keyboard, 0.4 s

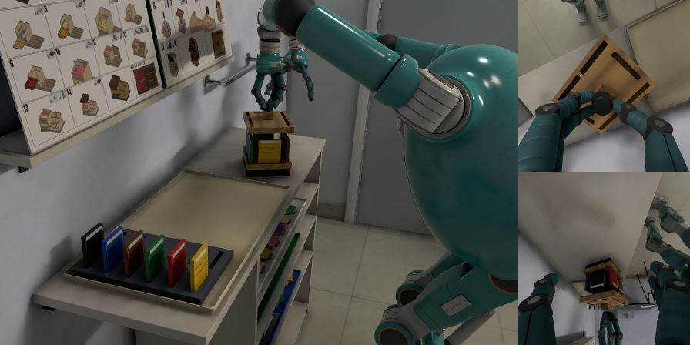R 115 437 1672, -16 82 -54, 95 -1 -30, 126, tips 0 -75 146, 12 74 147, -12 74 147. L 38 406 1432, 0 100 0, -70 0 -71, 22, tips 0 20 145, 12 -20 146, -12 -19 146. Base. Camera 611, 1 40 92, 100 -3 0

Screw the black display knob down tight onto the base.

L> w1 e45 x15 thumb 0 -5 -3 index 0 5 -2 middle 0 4 -2
